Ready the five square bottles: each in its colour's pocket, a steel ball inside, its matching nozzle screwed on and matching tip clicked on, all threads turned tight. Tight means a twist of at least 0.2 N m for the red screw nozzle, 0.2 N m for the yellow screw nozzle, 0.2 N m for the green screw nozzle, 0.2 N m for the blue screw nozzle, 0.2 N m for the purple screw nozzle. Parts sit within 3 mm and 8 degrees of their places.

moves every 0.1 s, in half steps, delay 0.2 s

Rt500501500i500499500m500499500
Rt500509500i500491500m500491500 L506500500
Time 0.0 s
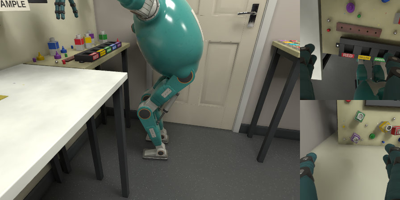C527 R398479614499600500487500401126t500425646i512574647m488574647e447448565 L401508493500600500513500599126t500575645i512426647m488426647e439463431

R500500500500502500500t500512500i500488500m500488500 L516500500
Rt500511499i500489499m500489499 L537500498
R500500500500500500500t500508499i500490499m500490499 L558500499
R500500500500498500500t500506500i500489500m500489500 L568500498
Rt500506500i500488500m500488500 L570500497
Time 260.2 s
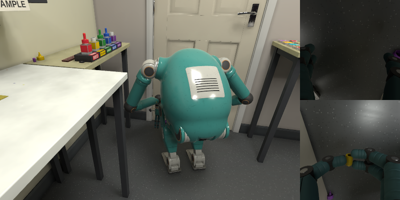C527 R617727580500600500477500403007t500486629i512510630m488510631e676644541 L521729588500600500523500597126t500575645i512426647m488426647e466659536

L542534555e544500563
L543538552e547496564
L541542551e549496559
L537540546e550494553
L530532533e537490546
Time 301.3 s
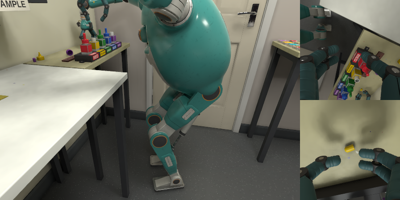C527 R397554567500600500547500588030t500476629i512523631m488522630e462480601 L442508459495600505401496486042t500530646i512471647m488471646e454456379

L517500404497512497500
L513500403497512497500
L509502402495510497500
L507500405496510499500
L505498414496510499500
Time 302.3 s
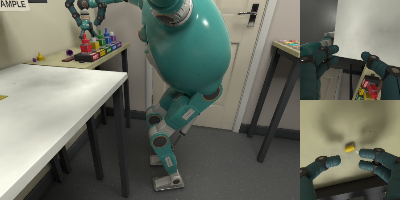C527 R397554567500600500547500588030t500476629i512523631m488522630e462480600 L450508408500600501400500507042t500530646i512471647m488471646e488467346

hold
hold
Rt500498502i500502502m500503502
Rt500488511i500513510m500513511
Rt500472517i500531517m500531517
Rt500460514i500539514m500539514
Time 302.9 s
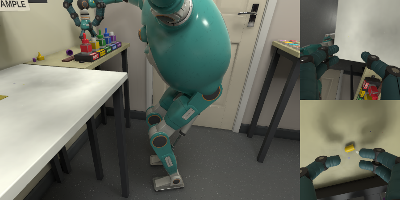C527 R397554567500600500547500588031t500475630i512523631m488523631e462480600 L449508406500600500400500508042t500530646i512471647m488471646e489467345

Rt500466505i500533505m500533505
Rt500477499m500518500
Ri500511498m500511498
Rm500506499
hold
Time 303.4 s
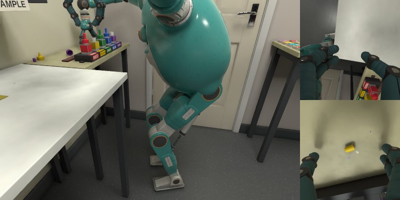C527 R397554567500600500547500588125t500427646i512569647m488569647e462480600 L449508406500600500400500508042t500530646i512471647m488471646e489467345

R499500498t500509500i500491500m500491500
R498496494t500512500i500488500m500488500
R493492481497500497500t500511500i500489500m500489500
R488488462494502493500t500508499i500489499m500490499
R483484445492504494500t500506500i500489500m500489500
R480482433492506492500t500505500i500488500m500489500
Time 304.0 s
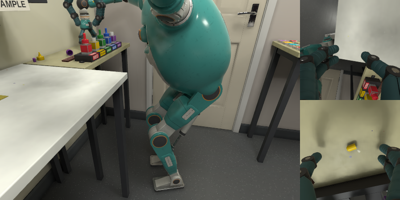C527 R397553566500600499547500588111t500435646i512563647m488563647e461480600 L449508406500600500400500508042t500530646i512471647m488471646e489467345

R476480426489506491500t500506500i500488500m500488500e452496459
R475482424489506489500t500507499i500488500m500488500e453498457
R475482424489506489500t500508499i500488500m500488500
R477486425491506488500t500508500i500488500m500488500
R477490423489506491500t500509500i500495500m500495500
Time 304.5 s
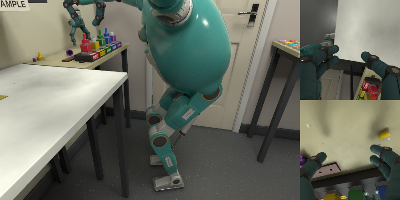C527 R391548547509599489552505586081t500446646i512544647m488545647e449480590 L449508406500600500400500508042t500530646i512471647m488471646e489467345

R477496423489506491500t500509500i500495500m500495500
R478500427491506490500t500509500m500496500
R479502429491504490500t500503500i500499500m500499500
R482504443492504492500t500509499i500492499m500492499
R488504462495504495500t500503500i500499500m500499500
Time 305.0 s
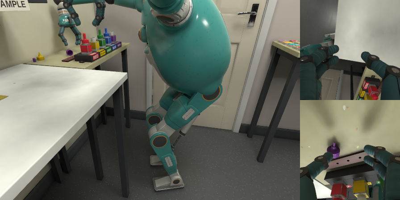C527 R385546526518596479557507582057t500460646i512534647m488534647e437484577 L449508406500600500400500508042t500530646i512471647m488471646e489467345

R492502479497502497500t500505500
Rm500502500
Ri500501500
hold
hold
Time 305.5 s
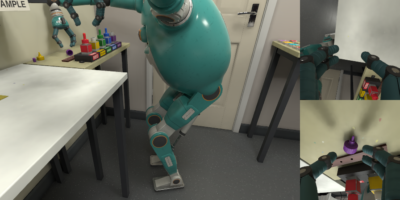C527 R382546516523594474559508580048t500466645i512531647m488532647e432486569 L449508406500600500400500508042t500530646i512471647m488471646e489467345

R502516499t500508500i500492500m500492500
R503534497498502501500t500502500i500498500m500499500
R503540497t500506499i500495499m500496499
R503534497t500505500i500495500m500495500
R503524495m500496500
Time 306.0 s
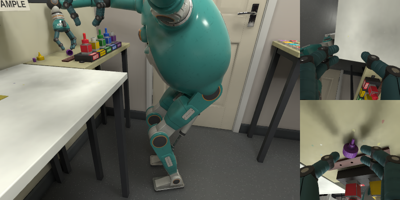C527 R382551516522594473560508580040t500471645i512528647m488528647e432488569 L449508406500600500400500508042t500530646i512471647m488471646e489467345

R503516497t500504500i500496500m500496500
R502508499t500501500i500499500m500499500
Rt500505498i500496499m500496499
Rt500509497i500493498m500493498
Rt500510497i500492498m500492498
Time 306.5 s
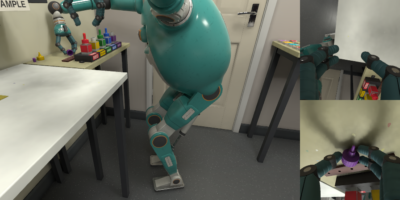C527 R383556515522594473560508580030t500476645i512523646m488524646e432491570 L449508406500600500400500508042t500530646i512471647m488471646e489467345

Rm500491498
Rt500508498m500490498
R500492500e499490498
R500486500502500501500
R499490502505500503500i500497500m500491498
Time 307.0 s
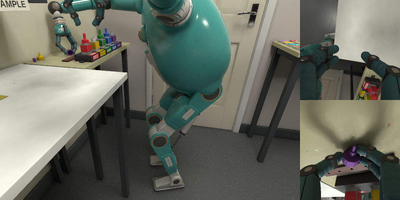C527 R383556515522594473560508580025t500479644i512518645m488523646e432491570 L449508406500600500400500508042t500530646i512471647m488471646e489467345

R499496504508500506500t500506498i500498499m500493498
R498498507511500511500t500505499i500499500m500494499
R499498511519500518500t500504499m500495499
R498498515522500521500i500501500
R498496515524500520500t500503499m500495499
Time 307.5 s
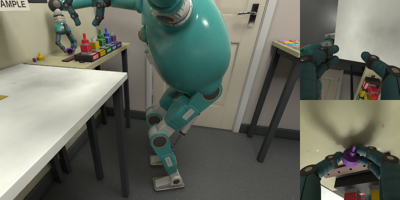C527 R382554517516597481559506580025t500479645i512518646m488524647e433487570 L449508406500600500400500508042t500530646i512471647m488471646e489467345

R498498515524500520500t500502500m500496499
R497496513525500522500
R498498515525500522500
R498498515525500522500t500503499i500499500m500495499
R496498516524500520500m500496499
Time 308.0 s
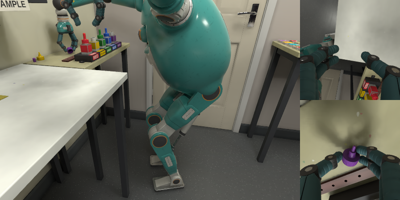C527 R381553521496600504559499581026t500478645i512519646m488524647e434481571 L449508406500600500400500508042t500530646i512471647m488471646e489467345

R498500515526498520500t500502499i500500501
R497500513527498522500m500497499e496486486
R497498513525500522500t500501500i500501500e496486485
R498498515524500520500e496488486
R498500515524500520500
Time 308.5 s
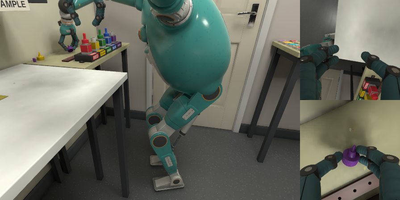C527 R380553526476593528559491580027t500478645i512519646m488524647e434478569 L449508406500600500400500508042t500530646i512471647m488471646e489467345

R495502514522500521500 L500500500
R497504511522500519500t500503499
R498502509516500514500i500499500m500496499
R500502506510500508500
Rt500503499
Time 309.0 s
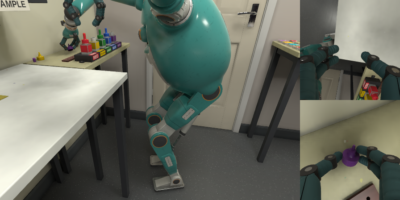C527 R379553530460579547561485578027t500478646i512520646m488523647e432477565 L449508406500600500400500508042t500530646i512471647m488471646e489467345

hold
hold
R499506502
R499512502
R500512500501500502500
R500508500
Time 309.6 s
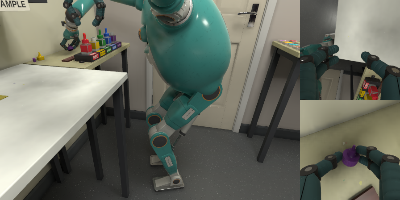C527 R379554531458577549562484577026t500478645i512519646m488523647e432477564 L449508406500600500400500508042t500530646i512471647m488471646e489467345

hold
hold
hold
Rt500501500m500498500
R500498500498502501500t500499500m500499500
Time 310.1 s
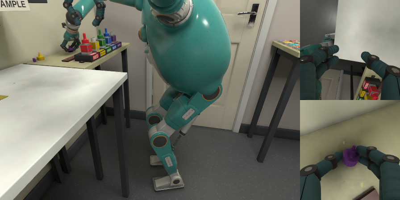C527 R379555531458576549562485577026t500478645i512519646m488523647e431478563 L449508406500600500400500508042t500530646i512471647m488471646e489467345

Rt500498500i500502500m500501500
R500500500500500500500t500497500i500503500m500503500
Rt500496500i500505500m500504500
Rt500492500i500510500m500508500
Rt500490500i500512501m500509500
